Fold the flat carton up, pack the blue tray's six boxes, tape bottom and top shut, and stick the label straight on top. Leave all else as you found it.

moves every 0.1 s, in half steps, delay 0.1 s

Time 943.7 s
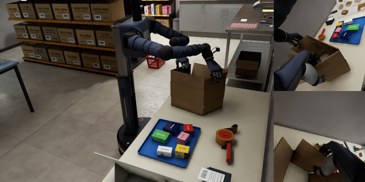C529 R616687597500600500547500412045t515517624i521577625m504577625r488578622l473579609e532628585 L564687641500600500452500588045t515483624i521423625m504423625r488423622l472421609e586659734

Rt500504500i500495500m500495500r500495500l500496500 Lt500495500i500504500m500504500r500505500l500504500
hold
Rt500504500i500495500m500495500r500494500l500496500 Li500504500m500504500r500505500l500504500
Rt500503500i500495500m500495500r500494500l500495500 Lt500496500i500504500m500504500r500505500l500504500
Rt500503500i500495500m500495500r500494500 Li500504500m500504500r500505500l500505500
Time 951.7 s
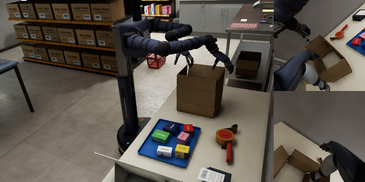C529 R625670597500600500584500446096t515487623i521606624m504606625r488607622l472604602e528620582 L566669630500600500416500554096t515512623i521396625m504393625r487393622l472396602e587631712

hold
hold
L500502500
hold
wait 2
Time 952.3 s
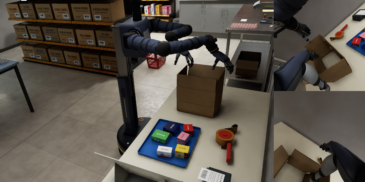C529 R625670597500600500584500446096t515487623i521606624m504606625r488607622l472604602e528620582 L566670630500600500416500554096t515512623i521396625m504393625r487393622l472396602e587631712

R533502480497500497500 L457514533490504484500e507478508
R569506456495500491500 L415532565478508470500e501494502
R583508448494500489500 L399540579474510463500e486532484
R578508451494500489500 L408536569475508466500e475564473
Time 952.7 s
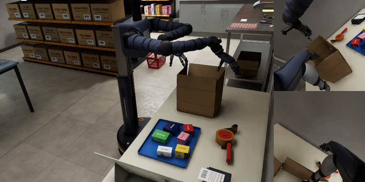C529 R637671589504600498584495445096t515487623i521606624m504606625r488607622l472604602e535621588 L553675640518597487421523557096t515512623i521396625m504393625r487393622l472396602e586632712

R548506468495500493500 L445520541484504480500
R517502488 L479508514
hold
hold
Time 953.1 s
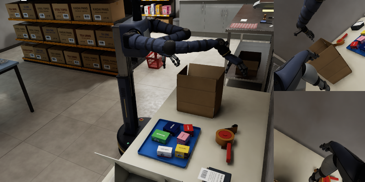C529 R643671585507600496584492446096t515487623i521606624m504606625r488607622l472604602e539623592 L546677645527594480424533556096t515512623i521396625m504393625r487393622l472396602e584638709

R494536506 L507536495e497546516
R484568514 L517566489e493586534
R466558523 L537554478503500503500e494580543
R450524533499498498500 L552522466504500505500e499550539
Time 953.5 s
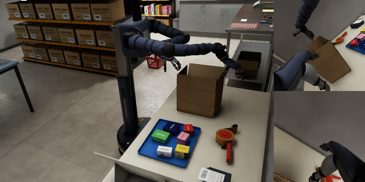C529 R640681587507600495584492446096t515487623i521606624m504606625r488607622l472604602e536627589 L550687642525595481424532557096t515512623i521396625m504393625r487393622l472396602e583651714

R440514539 L556510461506498511500e503524526
R440522541500496500500 L554514461509496514500
R447538536500494500500 L553526464512496515500
R456554531500494500500t500492498e474516480 L552540466512494517500r500498500
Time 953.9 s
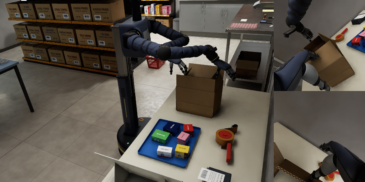C529 R627685596509599495585489448096t516494625i521606624m504606625r488607622l472604602e527628581 L561690634518598488420522557096t515512623i521396625m504396625r487394622l472396602e583654718

R465566521498494501500t499491497e481520488 L542552474514494521500m499496500r500499500
R478574514498494501500t499491497e488530496 L528560483514494521500
R493576505499496498500t499492497e499534504 L509564495514496522500m499496501
R509576497 L493564505516498526500m500497501
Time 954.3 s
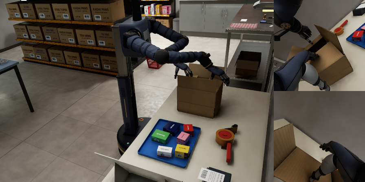C529 R622699599510599494586488451096t514487622i521606624m504606625r488607622l472604602e525633580 L566701631505600498416505555096t515512623i521396625m503391625r487393622l472396602e581657718

R529568485 L477554513517500528500m500500501
R542558476497500499500 L464542519517500528500m500502501
R549540472497500497500t502502501 L456526525516500526500m500503501e491512499
R545520473t502507503 L454512525514502521500m500504501
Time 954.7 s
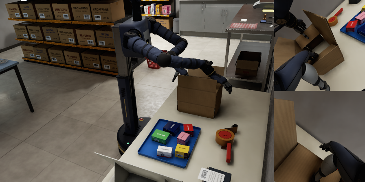C529 R630711595510599494587488452096t514477618i521606624m504606625r488607622l472604602e530640586 L560710635486599509417483553096t515512623i521392623m503389625r487393622l472396602e579661718

R530506483499500496500t502511505 L468504516509502512500i500503501m501505500
Rt501513506 L481500507i500504501m501506500r500501500
R503498497t501515506
Rt500515505 Li500504502
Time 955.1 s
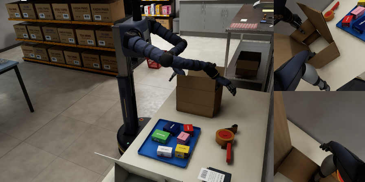C529 R634712593512599494587487452096t516480620i521606624m504606625r488607622l472604602e532641589 L556710637481597512418478553096t515512623i521393624m504393625r487393622l472396602e579662718

Rt499515505 Lm500503501
Rt499515504 Li500504501
L492500503m500504501
R497496499t500512503 L496498499
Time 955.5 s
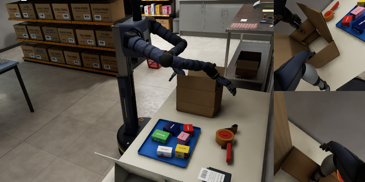C529 R634712593512599493587486452096t516489623i521606624m504606625r488607622l472604602e532641589 L556710637481597512418477553096t515512623i521393624m504392625r487393621l472395602e579662718

R475486513 L517494489495500491500i500504502
R454472525 L539484477488500483500l501500500
R452450526501500502500t499505501e470466464 L539464477486500479500m500504500
R463434520t499498500 L528446483486500479500i501500500m500501500
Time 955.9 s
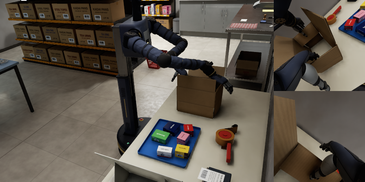C529 R626707597512599493587487452094t515497625i521606624m504606625r488607622l472604602e527638583 L563707633491599506417489554096t515512623i521397625m504396626r487393622l472396602e580660718

R472426517501500504500t499494499 L521438488487500481500i500498499m500498499
R478432514t500492498 L520440491490500484500i500497499l499500500e513468495
R488454509 L512462493494500489500m500498500e509476495
Lm500499500
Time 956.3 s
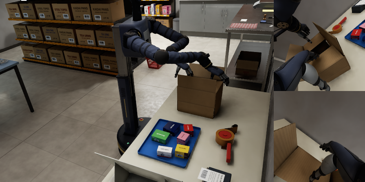C529 R622693599511599494587488452096t515489623i521606624m504606625r488607622l472604602e524631579 L567695631502600499416502555096t515512623i521394624m504394625r487393622l472396603e583654717

R498500501
L500500500
R498492501 L501492502
R496448499502494499500 L503456503498506501500
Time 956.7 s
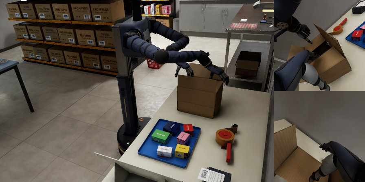C529 R621693599510599494587488452096t515488623i521606624m504606625r488607622l472604602e524631579 L567695630502600499416503555096t515512623i521394624m504394625r487393622l472397603e583653717

R490402495501488497500 L509418507496516499500
R475386490501480496500e454446468 L521400516495524498500e535446532
R454396485500474494500 L536408528492530496500
R427426473500466494500 L561436544490540495500
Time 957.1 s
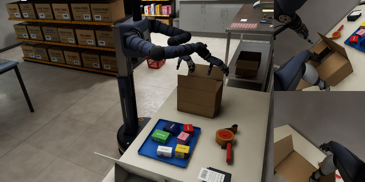C529 R616671597514599496592485464096t515488623i521606624m504606625r488607622l472604602e514621572 L572676633503600494427506568096t515512623i521394624m504394625r487393622l472397603e589644724

R404458463500460494500 L583464559488548496500
R391482457501456491500 L597484567488552496500
R386496456501454491500 L597496569488554496500
R389502457501456491500 L595502568486552497500
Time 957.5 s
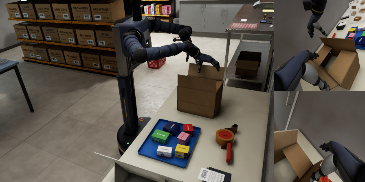C529 R594665589521598501598479494096t515488623i521606624m504606625r488607622l472604602e484621563 L591671647503599485458515589096t515512623i521394624m504394625r487393622l472397603e594642754

R393504458501458491500 L592504565486550497500e491480605
R401508461502460493500 L588506560488546496500e491478576
R410512462502462493500 L583510553488542496500
R422528467502464493500 L572528546488542496500
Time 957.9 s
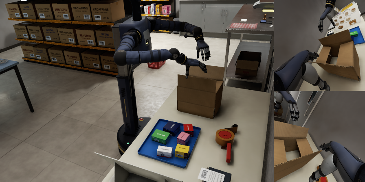C529 R575666582525596507594474520096t515488623i521606624m504606625r488607622l472604602e464622563 L607672658499597476487523596096t515512623i521394624m504394625r487393622l472397603e593639769

R442558476500466494500 L555558533488542496500
R465584487501472496500 L532580518490534497500
R489590500501484497500 L511584500495520498500
R506574517 L494564483
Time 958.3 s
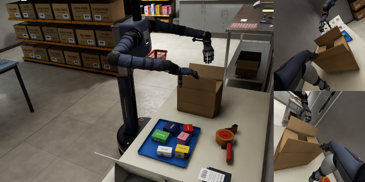C529 R565681578528595514586469541096t515488623i521606624m504606625r488607622l472604602e456624565 L617687664494595469514531594096t515512623i521394624m504394625r487393622l472397603e589651770

R518540538 L478522463
R527512552499500498500 L469490450e510492469
R529506556 L464484443497500499500e511488466
R527514552501500497500e531500493 L466494442m500499500
